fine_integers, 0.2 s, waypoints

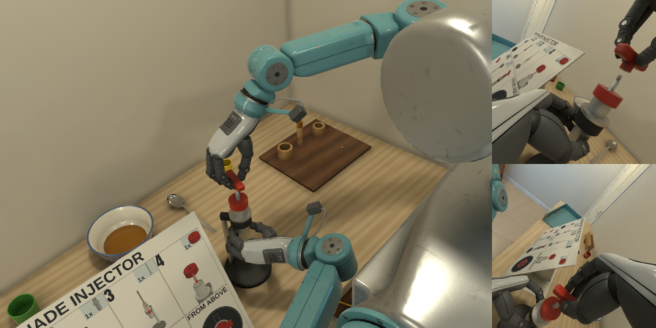R 482 -15 289, 0 0 -100, 28 96 0, 11, tips 15 33 124, 23 59 125, 6 59 125. L 476 -14 143, 89 -31 -33, -33 -94 0, 25, tips 15 -27 124, 25 -66 126, 6 -66 125. Base. Camera -16 375 857, 58 -49 -65, -71 -70 -10
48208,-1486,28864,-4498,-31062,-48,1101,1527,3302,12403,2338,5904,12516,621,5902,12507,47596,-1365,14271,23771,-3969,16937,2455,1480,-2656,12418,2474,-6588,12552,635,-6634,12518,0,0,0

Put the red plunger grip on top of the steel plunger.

48192,-1556,28264,-4499,-31075,-321,0,1624,4760,11968,2209,5131,12238,568,5242,12303,47587,-1395,14279,23768,-3981,16949,1000,1594,-4080,11991,2322,-5621,12275,613,-5962,12214,-1,13,2
